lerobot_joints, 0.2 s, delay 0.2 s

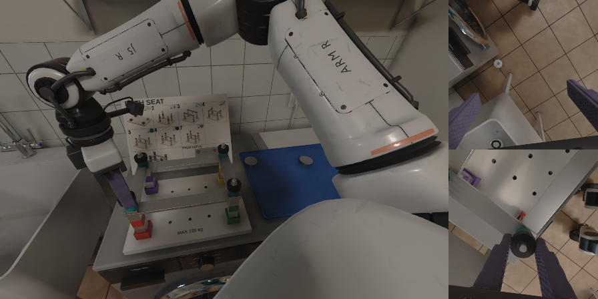R joints 129 15 -130 90 -49 68 150, 477 -88 186, 0 0 -100, -99 11 0, 36. L joints 118 52 -90 107 -67 105 -93, 400 240 286, 0 0 -100, -48 88 0, 128. Torso joints 388. Base. Head -46 37. Camera 131 -62 521, 56 -57 -60, -72 -70 0
{"right_j1.pos": 128.9, "right_j2.pos": 15.0, "right_j3.pos": -129.5, "right_j4.pos": 89.7, "right_j5.pos": -49.2, "right_j6.pos": 68.2, "right_j7.pos": 149.6, "right_grip.pos": 28, "left_j1.pos": 117.7, "left_j2.pos": 52.2, "left_j3.pos": -90.3, "left_j4.pos": 107.1, "left_j5.pos": -66.8, "left_j6.pos": 105.2, "left_j7.pos": -93.2, "left_grip.pos": 100, "t1.pos": 387.8, "forward.pos": 0.0, "left.pos": 0.0, "turn_left.pos": 0.0, "pan.pos": -45.8, "tilt.pos": 37.1}

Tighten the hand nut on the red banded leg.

{"right_j1.pos": 138.3, "right_j2.pos": 5.0, "right_j3.pos": -145.0, "right_j4.pos": 89.8, "right_j5.pos": -30.3, "right_j6.pos": 59.4, "right_j7.pos": 173.1, "right_grip.pos": 23, "left_j1.pos": 117.8, "left_j2.pos": 52.2, "left_j3.pos": -90.3, "left_j4.pos": 106.9, "left_j5.pos": -66.7, "left_j6.pos": 105.3, "left_j7.pos": -93.2, "left_grip.pos": 100, "t1.pos": 386.6, "forward.pos": 0.0, "left.pos": 0.0, "turn_left.pos": 0.0, "pan.pos": -45.8, "tilt.pos": 37.1}
